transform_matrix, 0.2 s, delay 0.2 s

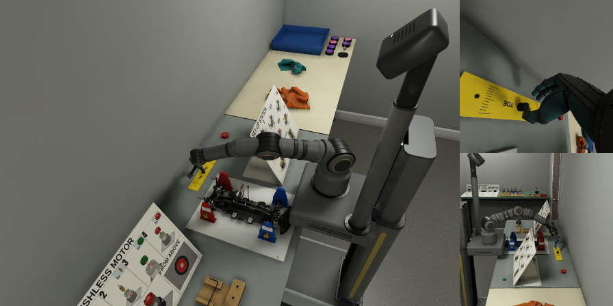R 643 28 48, -16 -29 -94, 87 -49 0, 34, tips 13 16 105, 18 63 105, 3 63 105. Base. Camera 68 870 1066, 32 -66 -68, -92 -39 -6
matrix: 0.466 0.869 -0.163 0.643 0.819 -0.494 -0.293 0.028 -0.336 0.003 -0.942 0.048; gripper: 0.034; thumb: 0.013 0.016 0.105; index: 0.018 0.063 0.105; middle: 0.003 0.063 0.105
base: 0.000 0.000 0.000

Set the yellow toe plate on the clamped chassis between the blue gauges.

matrix: 0.465 0.870 -0.165 0.638 0.818 -0.493 -0.295 0.020 -0.338 0.002 -0.941 0.022; gripper: 0.035
